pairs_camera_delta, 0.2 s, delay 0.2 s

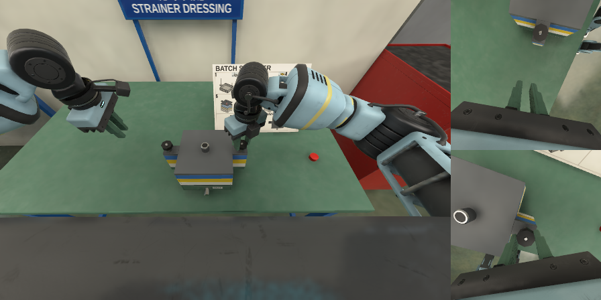R 55 -21 495, 0 58 82, 85 -43 30, 33. L -304 -57 438, 1 45 89, 1 89 -45, 16. Base. Head 0 54. Camera 569, 0 -58 -81

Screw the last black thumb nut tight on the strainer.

R: position x=+0 y=+0 z=+0 rotation rx=+0.0 ry=+21.5 rz=+30.1 grip=-7 | L: position x=+0 y=+0 z=+0 | base forward=+0 left=+0 turn_left=+0.0 | head pan=-0.1 tilt=+0.0
